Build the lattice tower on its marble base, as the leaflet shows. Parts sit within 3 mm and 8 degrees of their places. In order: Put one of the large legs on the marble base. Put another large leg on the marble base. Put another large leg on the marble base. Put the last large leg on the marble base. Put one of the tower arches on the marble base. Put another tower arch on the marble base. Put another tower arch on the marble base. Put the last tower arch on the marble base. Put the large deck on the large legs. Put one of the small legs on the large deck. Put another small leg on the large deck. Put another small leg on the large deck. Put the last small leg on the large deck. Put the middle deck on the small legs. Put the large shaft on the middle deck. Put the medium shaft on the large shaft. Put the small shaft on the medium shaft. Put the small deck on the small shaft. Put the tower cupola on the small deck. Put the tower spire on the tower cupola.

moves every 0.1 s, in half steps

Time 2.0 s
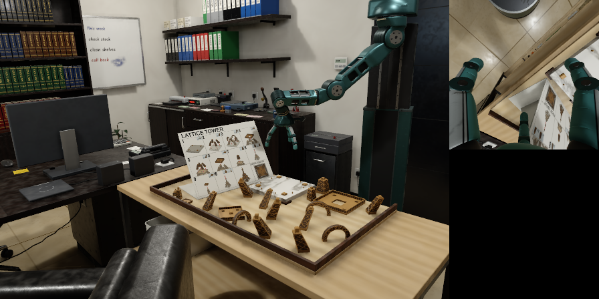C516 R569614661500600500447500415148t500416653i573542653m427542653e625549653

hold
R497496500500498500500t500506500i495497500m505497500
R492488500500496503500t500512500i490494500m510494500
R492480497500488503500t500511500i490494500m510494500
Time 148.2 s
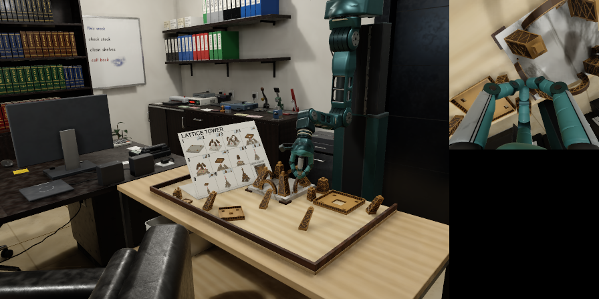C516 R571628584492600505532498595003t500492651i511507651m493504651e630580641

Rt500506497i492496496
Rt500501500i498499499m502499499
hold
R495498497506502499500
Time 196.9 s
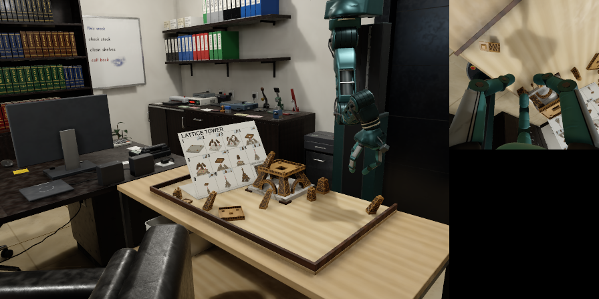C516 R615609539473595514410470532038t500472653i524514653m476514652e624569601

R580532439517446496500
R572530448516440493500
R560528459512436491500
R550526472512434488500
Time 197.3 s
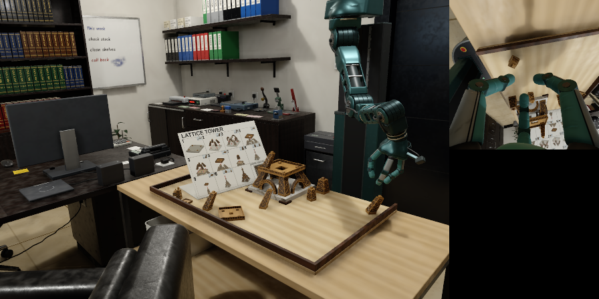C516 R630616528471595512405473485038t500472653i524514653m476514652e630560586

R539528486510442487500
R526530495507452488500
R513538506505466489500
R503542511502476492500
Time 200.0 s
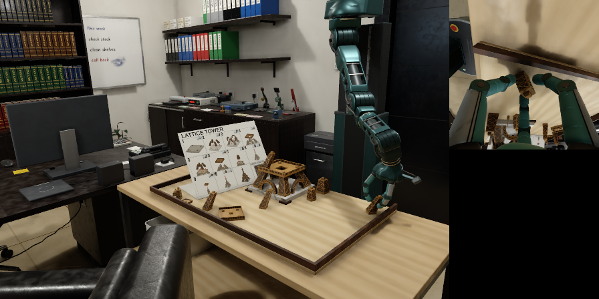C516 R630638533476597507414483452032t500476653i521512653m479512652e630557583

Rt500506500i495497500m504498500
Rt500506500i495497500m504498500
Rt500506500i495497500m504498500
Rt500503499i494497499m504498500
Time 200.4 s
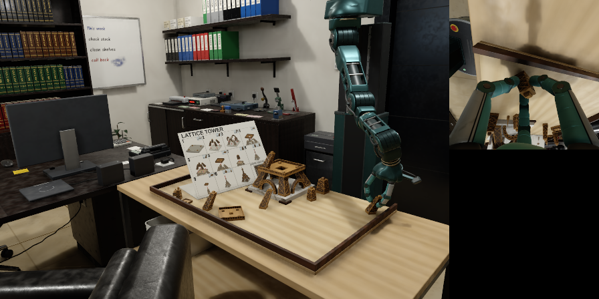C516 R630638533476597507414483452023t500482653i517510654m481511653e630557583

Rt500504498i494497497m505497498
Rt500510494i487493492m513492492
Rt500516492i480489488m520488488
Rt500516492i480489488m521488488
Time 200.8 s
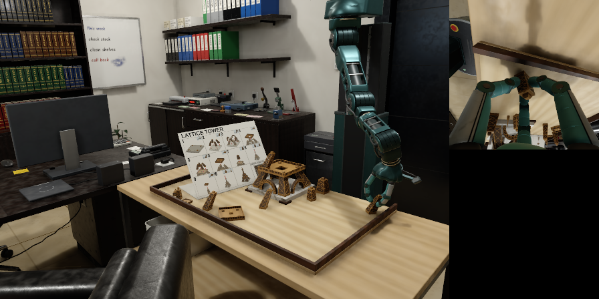C516 R630638533476597507414483452019t500483652i515508652m483510652e630557583

R500496500m520488488
R500492500i482490489
R500486500t500513494i485492491m517490490
R500480500t500510495i488493493m514491492
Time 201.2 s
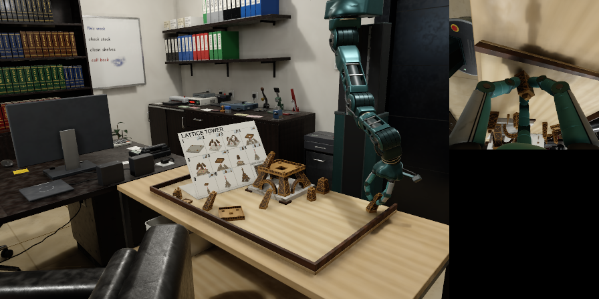C516 R630636533476597507414483452019t500483652i514508652m483510652e630558584

R499478502
R499478502
R500480500
R500482500
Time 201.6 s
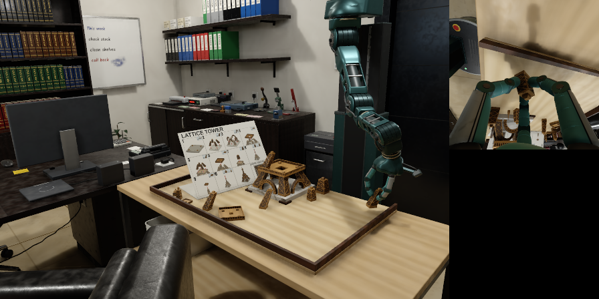C516 R630632534477597507414483452019t500483652i515508652m483510652e630559585

R500490500
R500496500
hold
hold
hold
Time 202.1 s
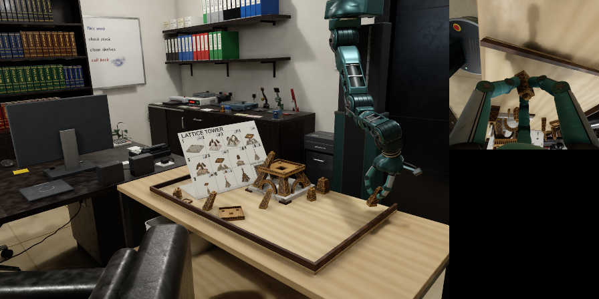C516 R630631534476597507414483452019t500483652i515508652m483510652e630559586

R499492497498502499500
R499484494497504501500
R495474492494510501500
R491466492492520502500i487494494m514490492
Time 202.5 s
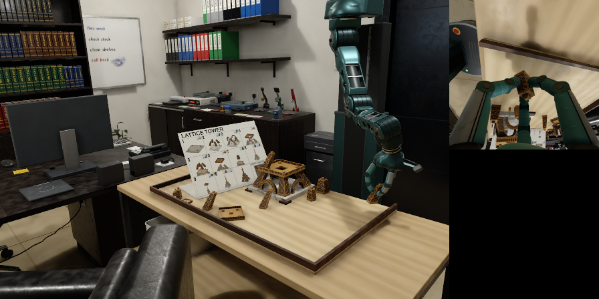C516 R629627532476597505411481458019t500483652i515508652m483510652e629560587

R480464497490536501500i487494494m514490492
R470466503488552500500i487494494m514490492
R463470515489564498500i487494494m514490492
R459472524492568498500i487494494m514490492
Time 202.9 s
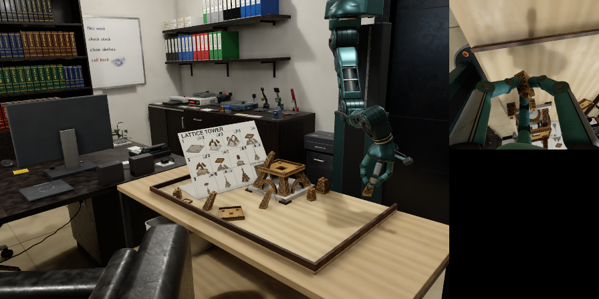C516 R623619534479598507402479498019t500483652i515509652m483510652e626565593

R451472538494570494500t499512494i485493492m516489490
R443470547496570491500t499514494i483492491m518488489
R435468561499570490500t499515492i481491489m520487487
R427466570504568490500i481491489m520487487
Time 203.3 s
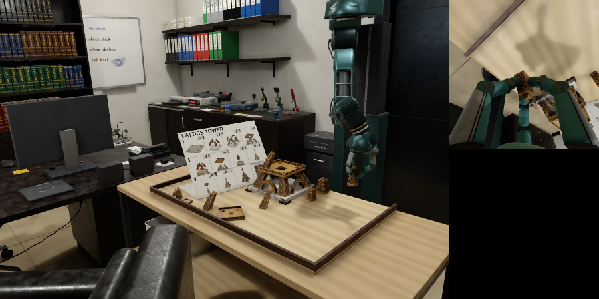C516 R610613545491599513413486548019t500483652i514508652m483510652e620571605

R425466576504566490500i482491489m520487487
R425468576504566490500t499515493i482491490m520487488
R428470580501568491500t499515493i482491490m520486488
R429472581501568491500t499515493i482492490m520486487
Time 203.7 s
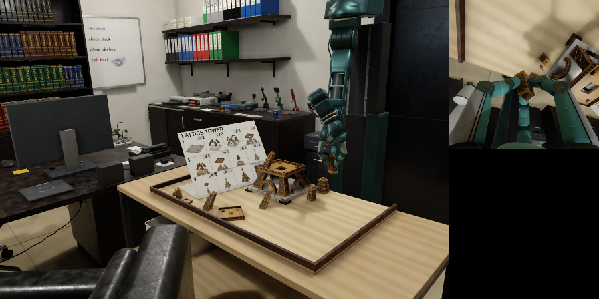C516 R594606562507599514447492584019t500483652i514508652m483510652e615575617

R432476580501570491500t499515493i482492490m520486487
R433478579500570493500t499515493i482492490m520486487
R434482581501570494500t499515493i482492490m520486487
R437484583502568492500i482492490m520486487
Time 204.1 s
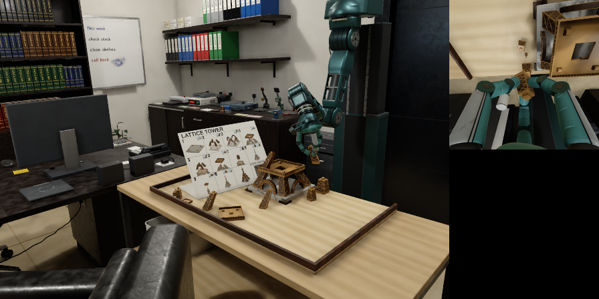C516 R580601580519598507496494600019t500483652i514508652m483510652e614577627

R440488583507560493500i482492490m520486487
R444494580510550492500t499515492i482492490m520486487
R453504570511536493500t499515492i482492490m520486487
R465514554513524494500t499515492i482492490m520486487
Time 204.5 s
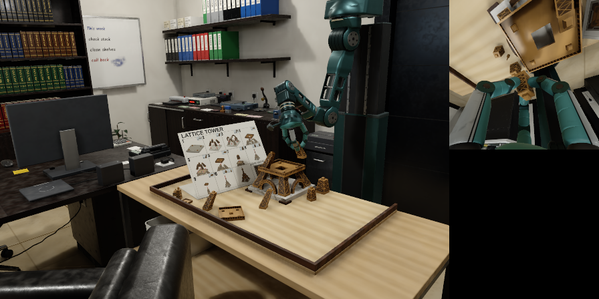C516 R570601596527596504529487595019t500483652i514508652m483510652e611577632

R477528538511514497500t499515493i482492490m520486487
R488536523508506498500t499515493i482492490m520486487
R495534511t499515493i482492490m520486487
R500524504t499515493i482492490m520486487
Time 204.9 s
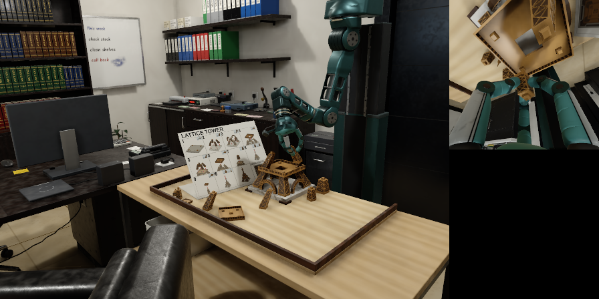C516 R567607600529595508533482593019t500483652i514508652m483510652e612577634

R499512502t499513494i485494493m517487489
Rt499510495i489496495m515488491
Rt499510495i489496495m515488491
Ri488496495m515488491
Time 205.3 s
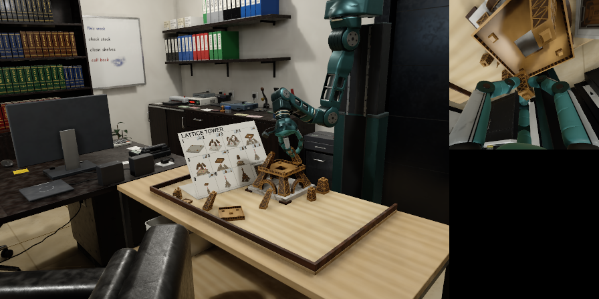C516 R567608601529595508533482593019t500483652i515508652m483510652e612578634

Ri488496495m515488491
Rt499511495i488496494m516488490
Rt499511495i487495494m516488490
Rt499511495i487495494m516488490
Rt499512494i486495493m517487489
R500502500502502501500t499512494i486495493m517487489
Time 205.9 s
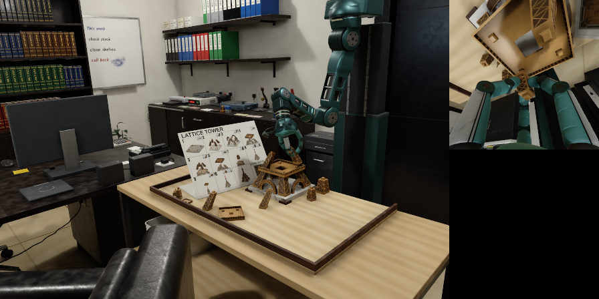C516 R567608601529595508533482593019t500483652i515508652m483510652e612578634

R501504498t499513494i486494493m518487489
R501508498502502501500t499513494i485494493m518486488
R501510498t499513494i485494493m518486488
R500510500t499513494i485494492m519486488
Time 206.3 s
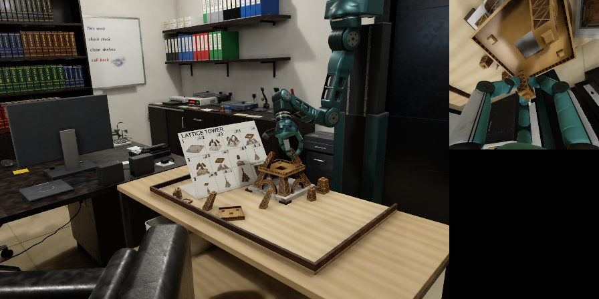C516 R567610600528596509535482592019t500483652i515508652m483510652e613578634

R502508501t499514494i484494492m519486488
R500508500t499514493i484494491m519485487
R500508500t499514493i483493492m520485487
R500510500t499515493i483493491m520485486
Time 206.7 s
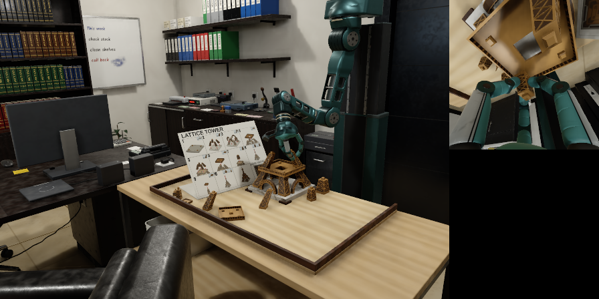C516 R567612600528596508535482592019t500483652i514508652m483510652e614578634

R500510500t499515493i483493491m520485486
Rt499515493i483493491m520485486
Rt499515493i483493491m520485486
Rt499515493i483493492m520485487
Rt499515493i483494492m520485487
Rt499515493i483494492m520485487
Rt499515493i483494492m520484486
Rt499515493i483494492m520484486
Rt499515493i483493492m521484486
Rt499511495i487495494m516488490
Rt500504498i495498498m506496497
Rt500499500i501500500m499500500
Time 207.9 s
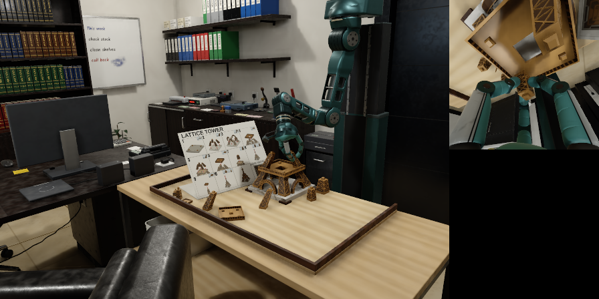C516 R567613600528596509535482592019t500483652i515508652m483510652e614578635

Rt500499500i501501500
Rt500498500i502501500m499501500
Rt500498500i502501500m499501500
Rt500493500i506503500m495503500
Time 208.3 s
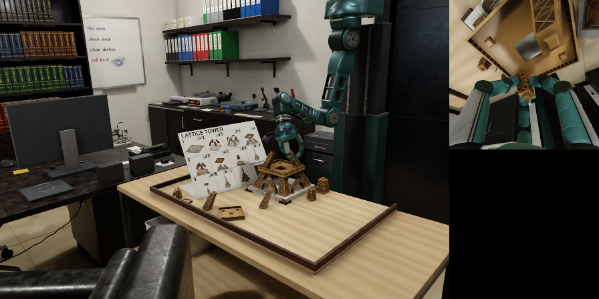C516 R567613600528596508535482592025t500480652i517510652m480511652e614578635

Rt500493500i506504500m494504500
Rm496502500
Rm499500500
hold
R497492501
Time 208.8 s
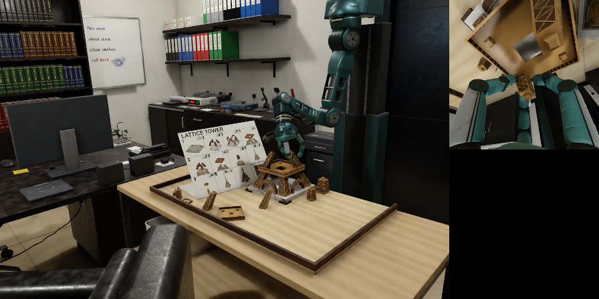C516 R567613600528596508535482592037t500473652i523513652m476514652e614578635

R492480502
R483464501
R474452500499502502500
R463438496498506503500
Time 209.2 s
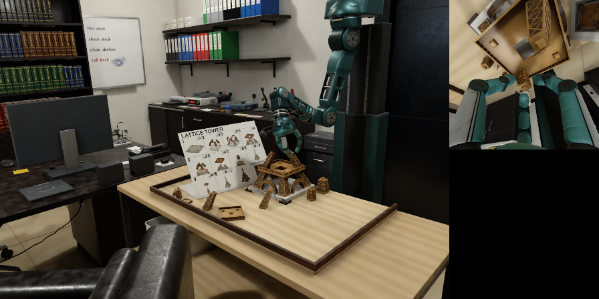C516 R564606600528596508535482592037t500473652i523513652m477514652e609577633

R452430490493510507500
R439434477486518515500
R429446463479524522500
R416462453483514527500
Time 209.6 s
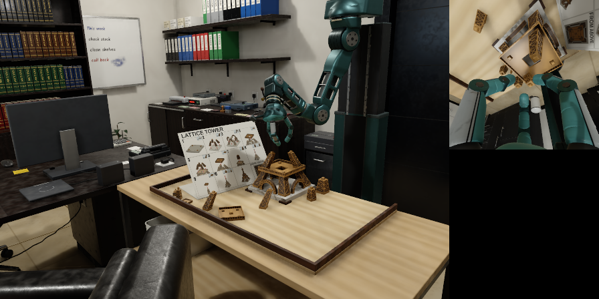C516 R551592595517598496548495588037t500473652i523513652m477514652e600573631

R405476449492498533500
R400492446502486534500
R397504442507478535500
R397510442507478535500
